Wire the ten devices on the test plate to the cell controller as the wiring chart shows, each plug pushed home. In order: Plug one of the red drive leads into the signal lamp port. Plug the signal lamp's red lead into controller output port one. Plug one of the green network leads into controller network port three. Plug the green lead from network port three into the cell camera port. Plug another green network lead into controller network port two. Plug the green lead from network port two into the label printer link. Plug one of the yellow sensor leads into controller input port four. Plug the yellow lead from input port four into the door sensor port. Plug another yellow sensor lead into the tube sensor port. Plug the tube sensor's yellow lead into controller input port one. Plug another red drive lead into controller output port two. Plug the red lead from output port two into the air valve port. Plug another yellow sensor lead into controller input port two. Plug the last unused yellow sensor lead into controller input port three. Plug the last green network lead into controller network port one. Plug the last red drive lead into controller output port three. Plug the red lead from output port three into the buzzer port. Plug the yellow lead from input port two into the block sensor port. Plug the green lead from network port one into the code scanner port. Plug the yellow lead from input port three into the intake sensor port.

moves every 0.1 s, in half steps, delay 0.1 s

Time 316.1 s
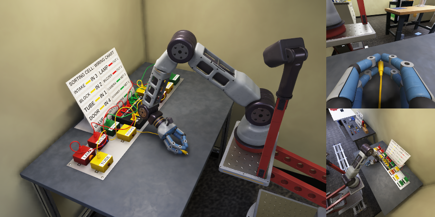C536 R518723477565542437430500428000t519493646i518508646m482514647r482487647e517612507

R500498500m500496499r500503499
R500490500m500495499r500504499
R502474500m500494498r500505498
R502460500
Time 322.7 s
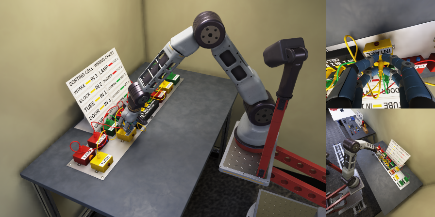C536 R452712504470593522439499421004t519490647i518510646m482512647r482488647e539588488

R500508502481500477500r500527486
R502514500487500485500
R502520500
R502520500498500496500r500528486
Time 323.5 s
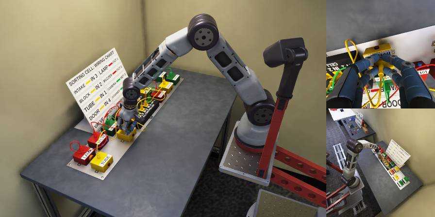C536 R452714503482598512439498421004t519490647i518510646m482512647r482489647e535591492

Rm500471485r500528486
hold
R502506502m500470485
R500502502
R500498502
R500496502m500470484r500529485
R500494502m500469484
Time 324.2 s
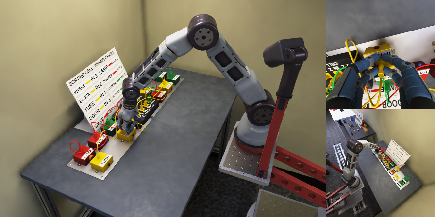C536 R452714503482598512439499421004t519490647i518510646m482512647r482489647e535591492

R498494502
R498496502m500468483
R500500502r500529484
hold
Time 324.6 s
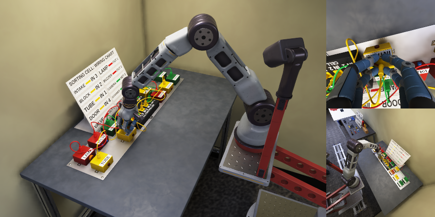C536 R452713504483598512439499421004t519490647i518510646m482512647r482489647e535592492

Rm500468482
hold
Rm500467482r500529483
Rm500467481
hold
Rt500502500i500499500m500478490r500520491
Rt500505500i500495500m500492497r500507497
Rt500505500m500496499r500503499
Rt500505500i500495500m500497499r500502499
Rt500497500i500502500m500495499r500503499
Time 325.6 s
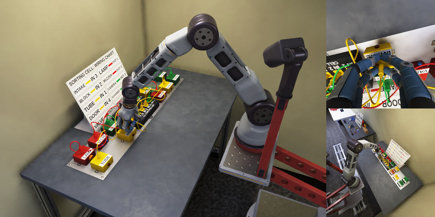C536 R452713504483598512439499421000t519493647i518507647m482514648r482488647e535591492

Rt500494499i500506499m500498498r500500498
Rt500490499i500509499m500501498r500496498
Rt500489500i500511500m500505498r500492499
Rm500506498r500492499
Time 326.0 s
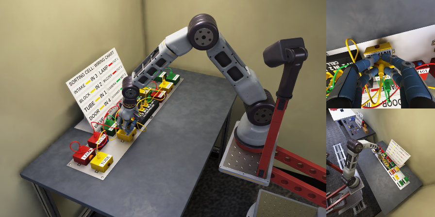C536 R452713504483598512439499421007t519488646i518511646m482515647r482487646e535591492

Rt500496500r500495500
Rm500502501r500499501
Rr500500501
hold
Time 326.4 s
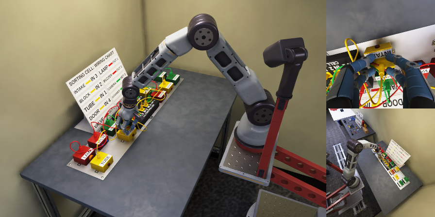C536 R452713504483598512439499421023t519480647i518519647m482520646r482480646e535591492

hold
R504498496493500491500t500501500i500499500m500498500r500501500
R509496493487500481500
R511494491482500475500m500499500
R511492489478500472500
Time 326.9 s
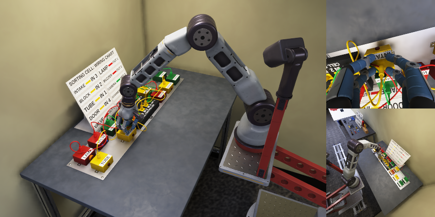C536 R453713503489599507439499421022t519481646i518519647m482519647r482481646e533592493

R511494489478500474500
R509498489481500477500
R506506494489500485500
R502514500
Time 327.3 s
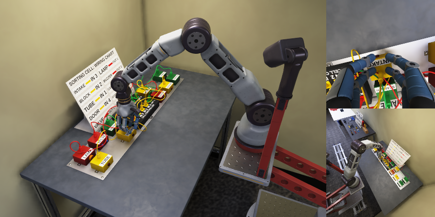C536 R456712500508599492439499421021t519481646i518519647m482519647r482481646e529597496

R498514502
R494512506
R489506507
R487502509
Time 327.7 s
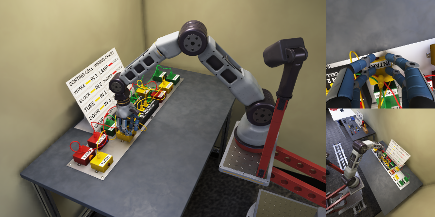C536 R456715500510599490439499421021t519481646i518519647m482519647r482481646e526599497

R487500511
R487500511
R485500511
R485500511
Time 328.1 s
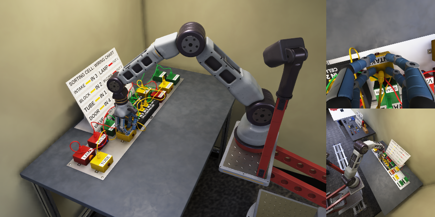C536 R453715502510599490439499421021t519481646i518519647m482519647r482481647e525601498

R485502513r500501500
R485502513
R485500511r500501500
R485500511
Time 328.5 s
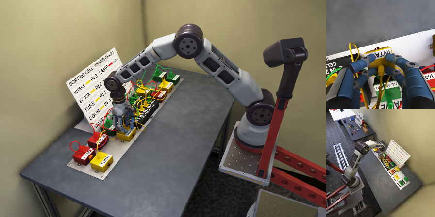C536 R450715505510599490439499421021t519481646i518519647m482519647r482482646e523603499

R485500511
R485500511
R491494507
R496486504m500499499
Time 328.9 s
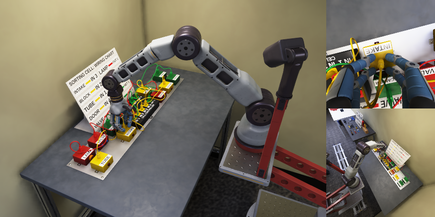C536 R447714507510599490439499421021t519481646i518519647m482519647r482481647e521606501

R498480500
R500482500502500502500
R509486493507500511500
R517492487515500519500
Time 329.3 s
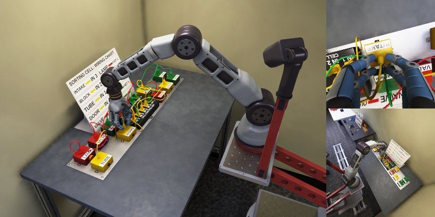C536 R446711508510599491439498421021t519481646i518519647m482518646r482482647e522604500

R521496483520500525500m500500501
R523500483522500528500
R521500483520500525500
R517500487517500521500
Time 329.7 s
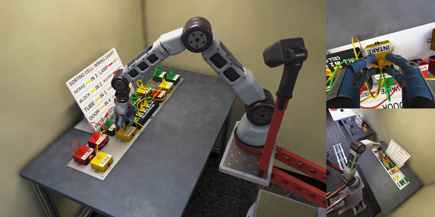C536 R450710505492600504439499421021t519481646i518519647m482519647r482482647e532594495

R509500493509500513500
hold
hold
hold
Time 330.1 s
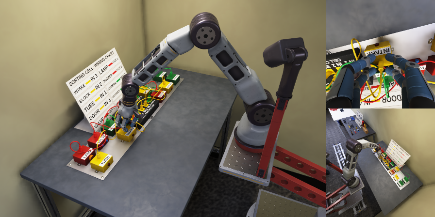C536 R452710504482598512439499421021t519481646i518519647m482518647r482482647e536590492

R500496498
R500492498
R498492500
R498494500
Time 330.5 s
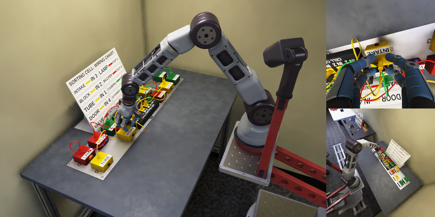C536 R452709503482598512439499421021t519481646i518519647m482518647r482482647e537590491

R500496500
hold
Rt500501500i500498500m500497500r500502500
Rt500505500i500495500m500494500r500505500
Ri500495500r500505500
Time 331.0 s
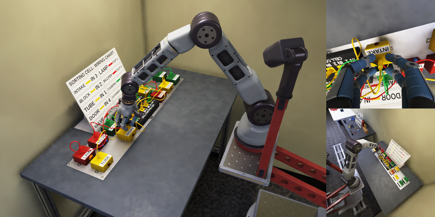C536 R452708503482598512439499421021t519482646i518518647m482518647r482482647e537590491

Rt500505500i500495500m500494500r500505500
Rt500505500i500495500m500494500r500505500
Rt500505500i500495500m500494500r500505500
Rt500505500i500494500m500494499r500505500
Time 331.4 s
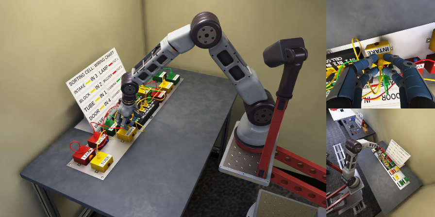C536 R452708503482598512439499421009t519488646i518513647m482511647r482488647e537590491

Rt500505500i500494500m500498499r500503500
Rt500499500i500501500m500501499r500501499
hold
Rm500501499
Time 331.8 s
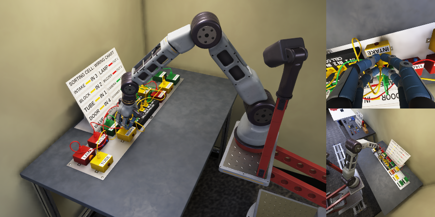C536 R452708503482598512439499421000t519493647i518508647m482510647r482489647e537590491

hold
hold
R500502500
R500504500
R500506500
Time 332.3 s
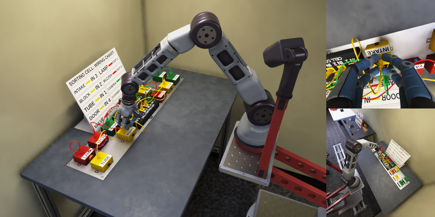C536 R452709503482598512439499421004t519490647i518510647m482511646r482489647e537590492

R500510500
R500512500
R500512498m500499500
R502516498
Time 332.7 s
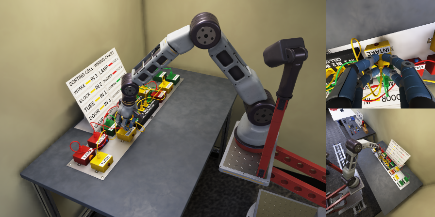C536 R451710503482598512439499421004t519490647i518510647m482511646r482490646e536590492

R502520498r500500501
R502520500
R504522500m500498501
R504524498r500500502
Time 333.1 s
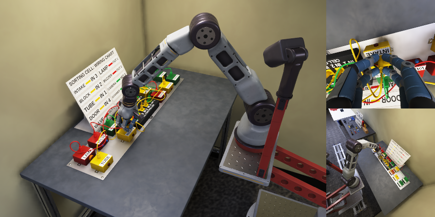C536 R451711503481597512439498421004t519490647i518510647m482511646r482490645e536590491

R502524498
hold
hold
R502512500r500500503
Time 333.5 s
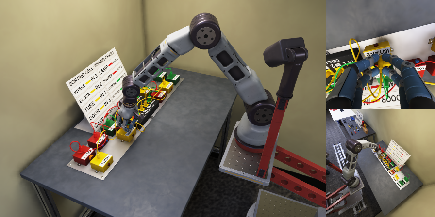C536 R451711503481597513439498421004t519490647i518510647m482510646r482489645e536590491

R502502500t500502500i500497500m500500501r500498502
R500502500t500505500i500494500r500498501
R500504500t500498500i500502500m500501500r500499500
Rt500493500i500507500m500505500r500495500
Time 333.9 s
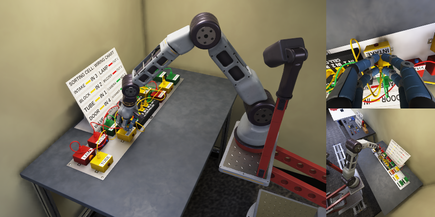C536 R451710503482598513439499421001t519492647i518508647m482510647r482489647e536590491

Rt500489500i500511499m500510499r500491500
Rt500491500i500509500m500512499r500489500
Ri500506500m500508500r500493500
Rm500503500r500498500
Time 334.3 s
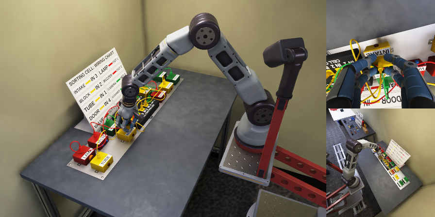C536 R452711503482598512439499421018t519483647i518516647m482518646r482482647e536591491

Rm500499500r500501500
Rm500498500
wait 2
R500492500
R500482500
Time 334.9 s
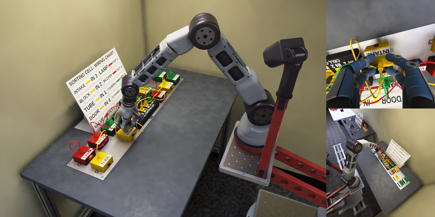C536 R452711503482598512439499421023t519480647i518519647m482520646r482480647e536591491

R500464500
R500450502
R502438506
R505432516502498502500t500498500i500502500m500502500r500499500
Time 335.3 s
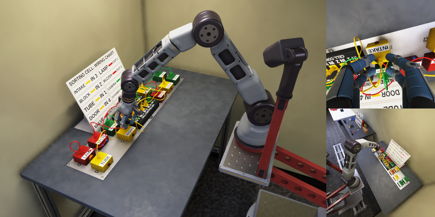C536 R452704503482598512439499421023t519480647i518519647m482520646r482480647e539588491

R510432533502494504500t500495500i500505500m500505500r500495500
R515436551504490504500t500491500i500509500m500509500r500492500
R519444569506488506500t500490500i500511500m500511500r500489500
R523448582507486509500t500489500i500512500m500512500r500488500
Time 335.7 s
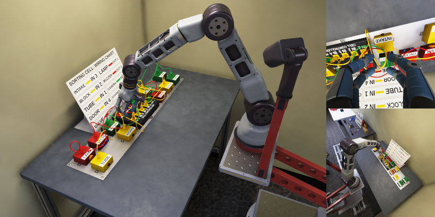C536 R454689510479597513442498418032t519476647i518523647m482524646r482476647e548582493

R524450588507486509500t500489500i500512500m500512500r500488500
R524450586507486509500t500491500i500510500m500510500r500490500
R521458578507486509500t500494500
R518464563505490508500
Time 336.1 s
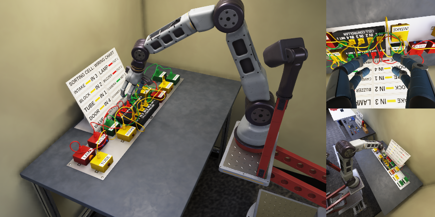C536 R459678529471595515452499413058t519463647i518537647m482537647r482463647e559577498

R511476545504494504500
R506484526504496502500
R503494512
hold
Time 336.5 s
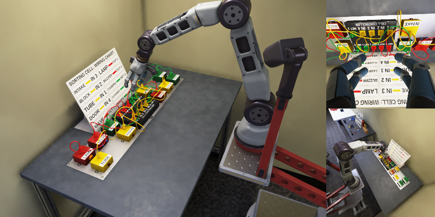C536 R461672539467593516457500410064t519460647i518540647m482540646r482460647e564576501

R500502500500500500500
hold
hold
hold
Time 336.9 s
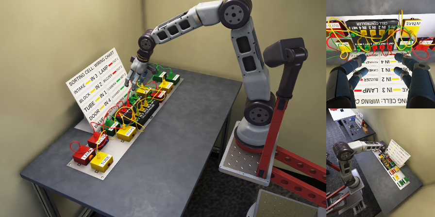C536 R462672539466593516457500410064t519460647i518540647m482540646r482460647e564576501

hold
hold
hold
hold
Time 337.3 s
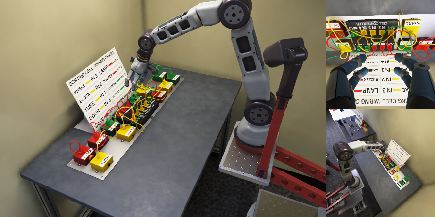C536 R462672539466593516457500410064t519460647i518540647m482540646r482460647e564576501

done
